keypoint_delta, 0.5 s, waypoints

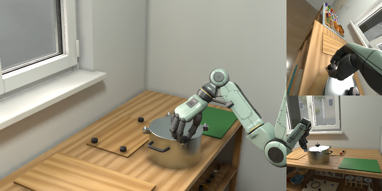R 174 723 1384, -13 98 12, -86 -5 -51, 25, tips 18 32 149, 31 75 150, 9 76 150, -13 48 79. Base. Camera 1662, 1 37 93, 100 -2 0

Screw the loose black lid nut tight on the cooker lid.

R489499506511502459535504516t502513497i499495498m499497498r500500494 B500500500
